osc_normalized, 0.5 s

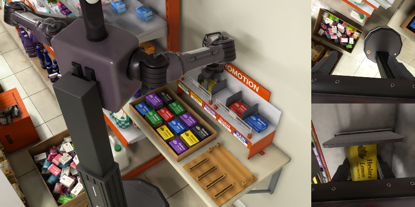R 555 -246 973, 0 0 -100, 91 -41 0, 55. L 260 291 1058, 0 0 -100, 0 -100 0, 110. Base. Camera -718 -750 2240, 58 39 -72, 52 -86 -5

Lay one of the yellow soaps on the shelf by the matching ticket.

[0.005, -0.003, -0.004, -0.001, 0.004, 0.000, -0.18, -0.001, 0.002, 0.000, 0.000, 0.000, 0.000, -1.00, 0.000, 0.000, 0.000]
